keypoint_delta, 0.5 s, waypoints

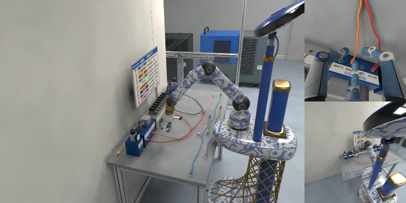R 32 1001 1534, -18 97 18, -57 4 -82, 33, tips 0 -24 147, 21 12 147, -22 13 147. Base. Camera 1928, -3 45 89, 100 7 0

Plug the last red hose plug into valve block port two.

R576500590540503490508503507t500500500i500500500m500500500 B500500500
